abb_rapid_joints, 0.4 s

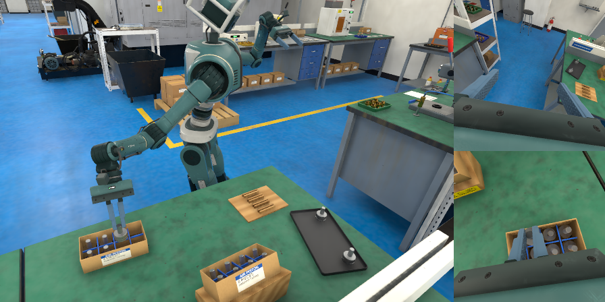R joints -43 18 107 84 -120 79 -36, -131 -734 123, 30 -52 -80, -85 -53 2, 13. L joints 61 57 -7 132 -91 88 22, 398 200 487, 68 -55 -48, -64 -76 -4, 110. Torso joints 485. Base. Camera 212 -1292 726, -7 86 -51, 99 10 4
T_ROB_R: MoveAbsJ [-43.3,17.5,107.4,83.6,-120.1,78.8,-36.2], vmax, fine, tool0;
T_ROB_R: g_MoveTo 12.6;
T_ROB_L: MoveAbsJ [60.8,56.8,-7.0,132.2,-91.2,87.9,21.7], vmax, fine, tool0;
T_ROB_L: g_MoveTo 110.0;
Set_torso [485.4];
Set_base [0.0,0.0,0.0];

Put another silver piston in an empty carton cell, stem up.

T_ROB_R: MoveAbsJ [-41.7,16.8,105.4,81.3,-120.7,75.6,-38.5], vmax, fine, tool0;
T_ROB_R: g_MoveTo 0.0;
T_ROB_L: MoveAbsJ [60.7,56.8,-7.0,132.2,-91.2,87.9,21.7], vmax, fine, tool0;
Set_base [-0.1,0.0,0.0];
